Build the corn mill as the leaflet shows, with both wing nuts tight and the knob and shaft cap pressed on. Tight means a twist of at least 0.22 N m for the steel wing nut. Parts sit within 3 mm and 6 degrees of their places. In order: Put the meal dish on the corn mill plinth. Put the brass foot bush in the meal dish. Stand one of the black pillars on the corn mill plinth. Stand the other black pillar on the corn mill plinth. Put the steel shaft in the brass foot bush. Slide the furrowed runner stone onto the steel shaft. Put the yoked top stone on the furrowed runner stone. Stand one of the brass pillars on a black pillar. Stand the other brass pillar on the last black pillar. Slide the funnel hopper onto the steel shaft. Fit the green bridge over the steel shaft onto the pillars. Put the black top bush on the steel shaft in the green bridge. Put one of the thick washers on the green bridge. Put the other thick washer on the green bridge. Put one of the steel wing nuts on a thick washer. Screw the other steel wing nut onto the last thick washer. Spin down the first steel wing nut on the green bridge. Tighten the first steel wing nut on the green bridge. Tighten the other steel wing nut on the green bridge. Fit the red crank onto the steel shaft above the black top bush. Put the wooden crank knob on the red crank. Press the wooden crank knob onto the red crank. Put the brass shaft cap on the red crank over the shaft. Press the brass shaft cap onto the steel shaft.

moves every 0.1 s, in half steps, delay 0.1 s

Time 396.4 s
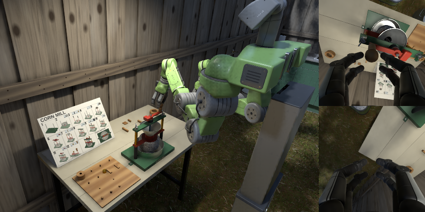C528 R581661591502599514401500513019t518482646i518518646m482518646r482482646e611626517 L510652553482598511456502410037t518526647i518474647m482474646r482526646e541611474

Lt500495500i500505500m500505500r500496500
L500498496t500499499i500501499m500503500r500496500
Lt500500499r500496500
Lt500493498i500510497m500507498r500493498
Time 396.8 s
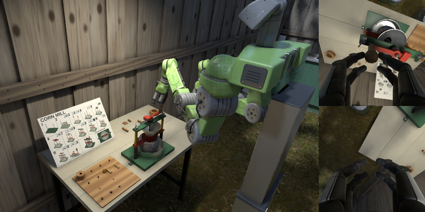C528 R581661591502599514401500513019t518482646i518518646m482518646r482482646e611626517 L511652552482598511456502410029t518521647i518477647m482480646r482521646e541611473

Lt500482494i500525491m500520491r500480492
L500494498t500472488i500537482m500532482r500468483
L498490498t500471486i500539480m500529483r500471483
L498488498t500474488i500535483m500517491r500483491
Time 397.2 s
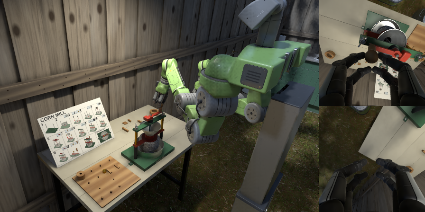C528 R581661591502599514401500513019t518482646i518518646m482518646r482482646e611626517 L511652552482598511456501410025t518520647i518479646m482495641r482506641e541611473

L500488498t500477490i500531486m500512494r500487494
L500488498t500480491i500527488m500509496r500490495
Lt500481492i500525490m500507497r500492496
L502492498t500482493i500523491m500506498r500494497
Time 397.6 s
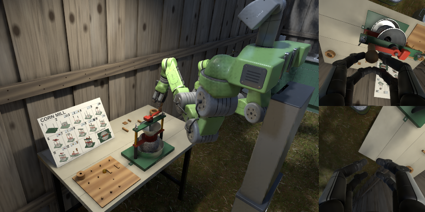C528 R581661591502599514401500513019t518482646i518518646m482518646r482482646e611626517 L510651553482598511456501410025t519520647i518479646m482495641r482506641e541610474

Lt500483494i500522492m500505498r500495498
Lt500487496i500516495m500504499r500496499
Lt500495498i500506498m500501499r500498499
Lt500500499i500499500m500500499r500500499
Lt500501500i500499500m500499500r500501500
Lt500501500i500498500m500498500r500502500
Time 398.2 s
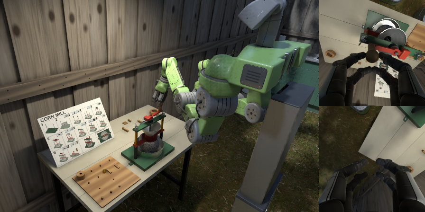C528 R581661591502599514401500513019t518482646i518518646m482518646r482482646e611626517 L510650553482598511456502410028t519522647i518478646m482494641r482507642e541610474

Lt500503500i500498500m500498500r500502500
Lt500505499i500494499m500491501r500508501
Lt500506500i500492500m500484504r500515503
Li500494500m500483504r500516504
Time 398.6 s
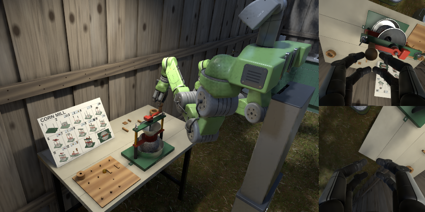C528 R581661591502599514401500513019t518482646i518518646m482518646r482482646e611626517 L510650553482598511456502410033t519524647i518475646m482491642r482510642e541609474

Li500498500m500487503r500512503
Li500501500m500492502r500507502
Lr500504501
hold
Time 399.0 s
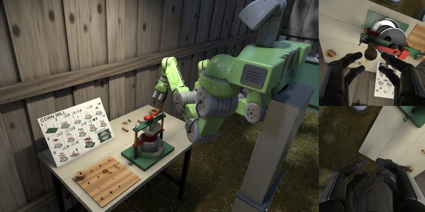C528 R581661591502599514401500513019t518482646i518518646m482518646r482482646e611626517 L510650553482598511456502410043t519529647i518470646m482474646r482526646e541609474

hold
Lm500499500
hold
L500494496
L500472496
L494450496
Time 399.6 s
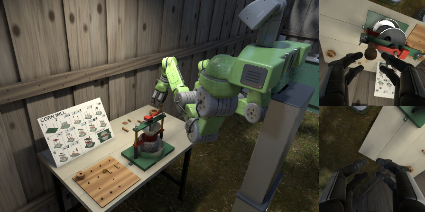C528 R581661591502599514401500513019t518482646i518518646m482518646r482482646e611626517 L510649553482598511456501410042t519529647i518471646m482472646r482528646e541609474

L466450489500496500500
L436466479498492500500
L413490472498490500500
L405508468498488500500
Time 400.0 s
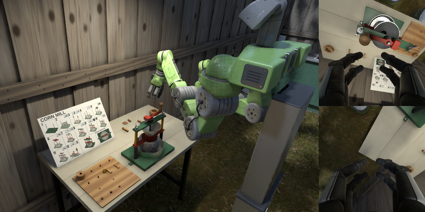C528 R582661591502599514401500513019t518482646i518518646m482518646r482482646e611626517 L501640550481598509459501409042t519529647i518471646m482472646r482528646e537604475

L411526460500488500500
L419540452500488500500
L429550446500488500500
L435554443500490500500
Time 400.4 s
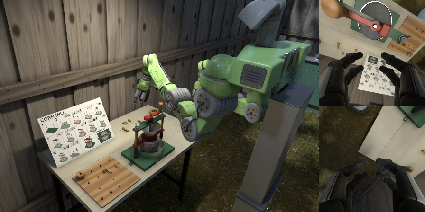C528 R581661591502599514401500513019t518482646i518518646m482518646r482482646e611626517 L482647542481598507468500405042t519529647i518471646m482472646r482528646e529606472

L439560441500490500500
L439562443500488502500
L439562443500488502500
L439560443500488500500
